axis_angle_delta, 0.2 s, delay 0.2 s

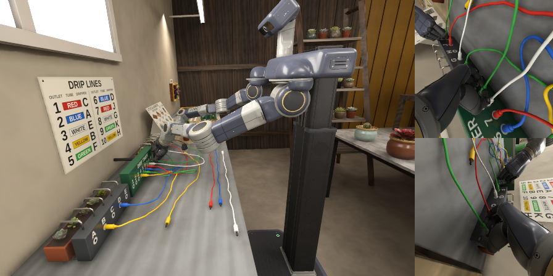R 650 -413 35, 61 1 -79, -1 100 0, 2, tips 18 35 107, 19 59 107, 7 45 63, -10 43 56, -22 42 51. L 647 -101 36, 63 27 -73, -4 95 31, 1, tips 19 -36 106, 19 -60 107, 6 -45 63, -10 -43 56, -22 -42 51. Base. Camera 331 846 458, 3 -95 -30, -100 -2 -4

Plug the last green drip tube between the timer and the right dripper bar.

right position: -0.2 0.1 0.0; rotation: 0.07 -1.00 -0.06 0.5; gripper: 0.8; thumb: 0.0 -0.5 0.0; index: 0.0 0.4 0.0; middle: 0.0 0.0 0.0; ring: 0.0 0.0 0.0; little: 0.0 0.0 -0.1
left position: -0.1 0.0 -0.1; rotation: 0.27 0.27 -0.92 0.4; gripper: 0.8; thumb: 0.0 0.5 0.2; index: -0.2 -0.3 0.0; middle: 0.0 0.0 0.0; ring: 0.0 -0.1 -0.1; little: 0.0 0.0 0.0
base: 0.0 0.0 0.0
